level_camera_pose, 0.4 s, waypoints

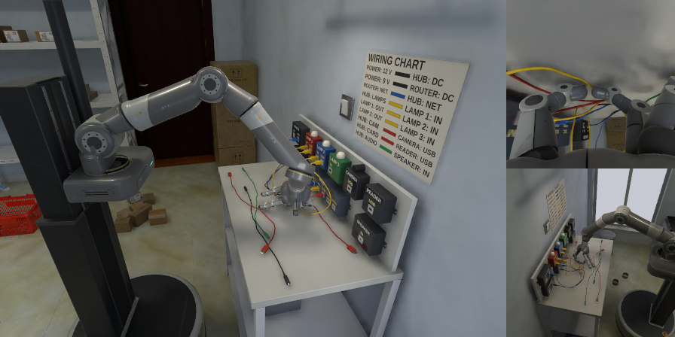R 161 664 972, 2 85 53, -99 -5 13, 5, tips 0 -17 158, 30 127 154, 0 11 160, -30 125 157. Camera 671, 0 45 89, 100 1 0
R540666493502585553401495513005t500500500i500500500m500500500r500500500

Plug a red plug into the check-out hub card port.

R540667493503585553401496513000t500506501i500496504m500493500
